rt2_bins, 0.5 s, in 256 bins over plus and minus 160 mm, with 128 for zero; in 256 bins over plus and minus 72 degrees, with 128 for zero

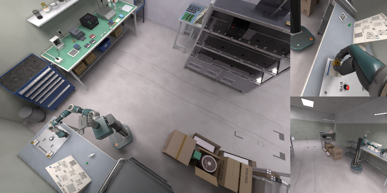R 551 -241 913, 0 0 -100, -26 96 0, 17, tips 16 30 124, 24 61 125, 8 62 125, -10 40 61, -21 39 55. Base. Camera -263 452 2585, -21 -36 -91, -87 49 1

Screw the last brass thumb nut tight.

0 129 129 129 128 128 128 251 128 128 128 128 128 128 128 128 128 127 129 124 127 129 126 128 128 128
